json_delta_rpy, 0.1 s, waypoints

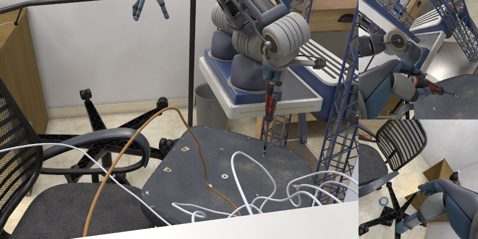R 521 7 951, 0 0 -100, 100 0 0, 81, tips 13 -10 103, 18 89 104, 3 90 105, -11 90 102. L 257 427 864, -1 -4 -100, 29 96 -4, 20, tips 13 -21 104, 20 -52 105, 5 -55 105, -8 -36 47. Camera 650 1224 1289, -16 -84 -51, -98 18 1

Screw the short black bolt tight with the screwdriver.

{"right": {"position": {"x": -0.1, "y": 0.2, "z": 0.3}, "rotation": {"roll": 0.0, "pitch": -0.1, "yaw": 0.0}}, "left": {"position": {"x": 1.6, "y": -1.7, "z": -0.2}, "rotation": {"roll": -0.1, "pitch": -0.2, "yaw": 30.6}, "grip": 0.07, "thumb": {"thumb_x": -0.8, "thumb_y": -21.0, "thumb_z": -7.0}, "index": {"index_x": -1.7, "index_y": 3.3, "index_z": -1.7}, "middle": {"middle_x": -0.8, "middle_y": 17.0, "middle_z": -8.3}, "ring": {"ring_x": 0.0, "ring_y": 0.8, "ring_z": 1.0}}}
